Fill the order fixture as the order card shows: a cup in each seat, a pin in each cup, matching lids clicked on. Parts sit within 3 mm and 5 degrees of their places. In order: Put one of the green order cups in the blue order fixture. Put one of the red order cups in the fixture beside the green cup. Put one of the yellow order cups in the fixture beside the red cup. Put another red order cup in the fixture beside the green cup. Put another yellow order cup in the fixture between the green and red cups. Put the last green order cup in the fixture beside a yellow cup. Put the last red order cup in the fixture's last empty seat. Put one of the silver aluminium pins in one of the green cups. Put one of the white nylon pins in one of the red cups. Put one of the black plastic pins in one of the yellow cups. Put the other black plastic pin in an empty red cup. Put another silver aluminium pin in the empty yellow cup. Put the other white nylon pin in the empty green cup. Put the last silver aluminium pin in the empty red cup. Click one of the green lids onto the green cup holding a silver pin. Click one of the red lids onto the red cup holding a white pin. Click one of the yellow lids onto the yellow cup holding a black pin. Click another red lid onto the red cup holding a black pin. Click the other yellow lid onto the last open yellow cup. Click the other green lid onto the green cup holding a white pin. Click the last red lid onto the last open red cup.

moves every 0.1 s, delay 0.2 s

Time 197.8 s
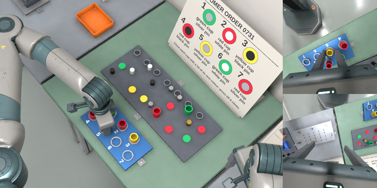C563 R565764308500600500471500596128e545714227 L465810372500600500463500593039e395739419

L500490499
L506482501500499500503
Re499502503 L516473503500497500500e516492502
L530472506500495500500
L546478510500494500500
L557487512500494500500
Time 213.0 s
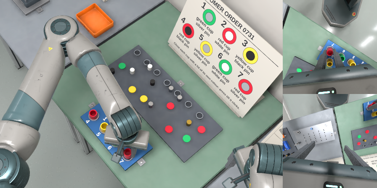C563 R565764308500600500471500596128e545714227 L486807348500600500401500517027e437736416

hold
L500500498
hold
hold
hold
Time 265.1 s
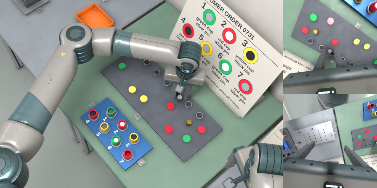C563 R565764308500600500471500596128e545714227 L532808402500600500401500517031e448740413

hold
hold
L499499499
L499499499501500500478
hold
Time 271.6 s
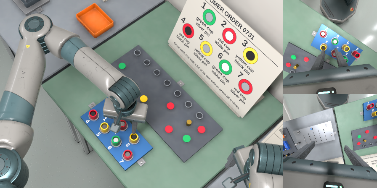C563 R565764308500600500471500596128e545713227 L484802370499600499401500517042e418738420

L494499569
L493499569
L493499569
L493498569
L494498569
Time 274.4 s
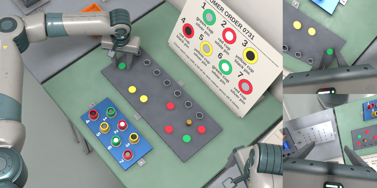C563 R565764308500600500471500596128e545713227 L479814438499600500401500517042e396739419

hold
hold
L499498499500500500486
hold
hold
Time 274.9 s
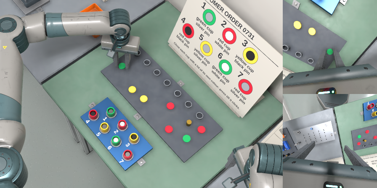C563 R565764308500600500471500596128e545713227 L479814438500600500401500517027e396739419

hold
L499493499
L499486497
L498474492
L497465484
L494465469
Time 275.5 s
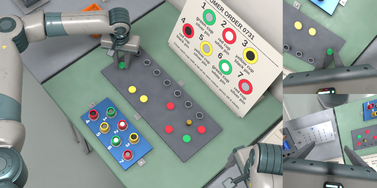C563 R565764308500600500471500596128e545713227 L479812437500600500401500517026e395739419

L492471453
L490482441
L488490435
L487496432
L487499431499500501500
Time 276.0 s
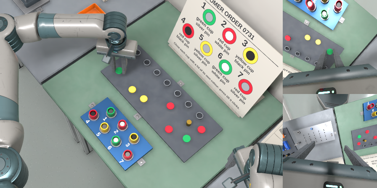C563 R565764308500600500471500596128e545713227 L477801422501600501401501517026e392737419

L488500434
L489500438
L491501447
L492502456
L494504469
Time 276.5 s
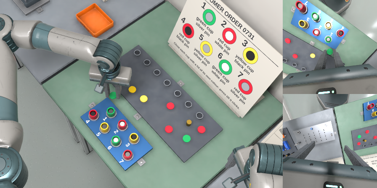C563 R565764308500600500471500596128e545713227 L472800397500600501401500517026e390737418

L496505480
hold
hold
L499500498
hold
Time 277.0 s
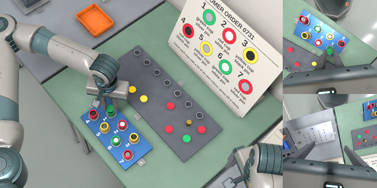C563 R565764308500600500471500596128e545713227 L470802387500600500401500517026e392738419

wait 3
L500501498
L500503498
L499505498
L499506499
L499506499
hold
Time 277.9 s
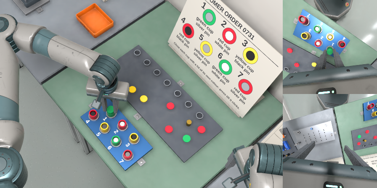C563 R565764308500600500471500596128e545713227 L471803387500600500401500517026e392738419

L499503499
L500503499
L500504499
L500506499
L499508499
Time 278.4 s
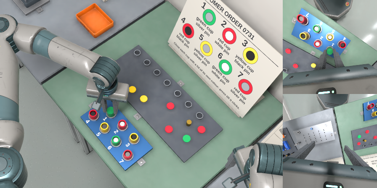C563 R565764308500600500471500596128e545713227 L470805387500600500401500517026e392738419

L499509499
L499509499
hold
hold
L499500499
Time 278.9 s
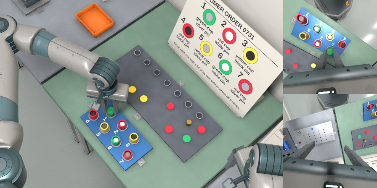C563 R565764308500600500471500596128e545713227 L470806387500600500401500517026e392738419

L499493499
L499492499
L499492498
hold
hold
hold
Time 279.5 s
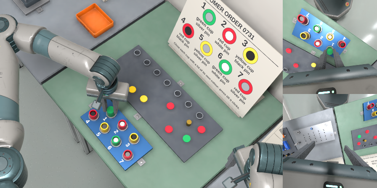C563 R565764308500600500471500596128e545713227 L470804387500600500401500517026e392738419

hold
L500502499
L499504499
L499505499
hold
hold
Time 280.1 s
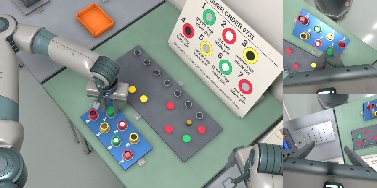C563 R565764308500600500471500596128e545713227 L470805387500600500401500517026e392738419

L500499499500500500512
hold
hold
L499499499
L499498499
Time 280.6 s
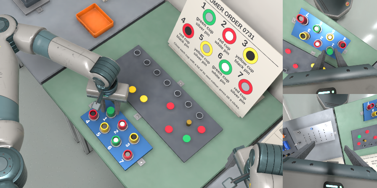C563 R565764308500600500471500596128e545713227 L470806387500600500401500517038e392738419

L499493499
L502485498500500500503
Re499500503 L513476495e518494502
L527470491
L544474486
L558482482501500500500
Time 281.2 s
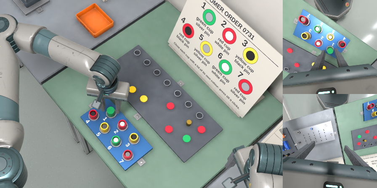C563 R565764308500600500471500596128e545713227 L471802387500600499401500517041e393738419

L566492480
L570496479
L571498479
L570501479
L565510480
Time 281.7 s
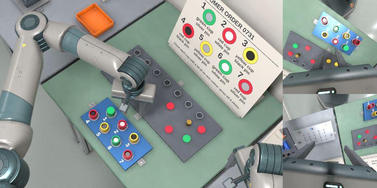C563 R565764308500600500471500596128e544713227 L494796381499600500401499517041e419736419

L557521482e556506485
L541530487e540510487
L525534492
L512530496
L504522498
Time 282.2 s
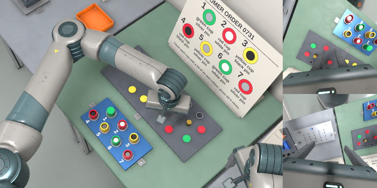C563 R565764308500600500471500596128e544713227 L518801373499600500401499517041e444737414

hold
L500505499
hold
hold
hold
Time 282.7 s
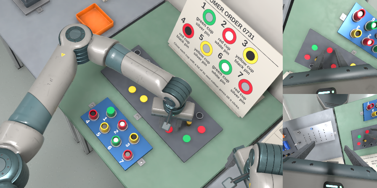C563 R565764308500600500471500596128e544713227 L522810373500600500401500517041e447741413

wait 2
L500503498
L500506498
L500509499
L499510499
L499507499
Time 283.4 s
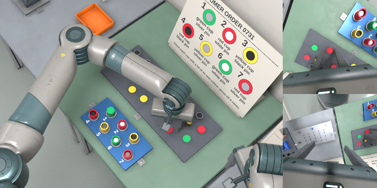C563 R565764308500600500471500596128e544713227 L522811373500600500401500517041e447742413

L499504499
hold
L499499499500500500487
hold
hold
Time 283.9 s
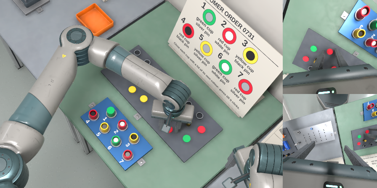C563 R565764308500600500471500596128e544713227 L522814373500600500401500517041e447743413

hold
L500499499500500500486
hold
hold
hold
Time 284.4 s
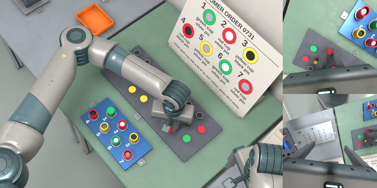C563 R565764308500600500471500596128e544713227 L522814373500600500401500517026e447743413

L499493499
L498486499
L493473499
L484464500
L468465500
L451472501
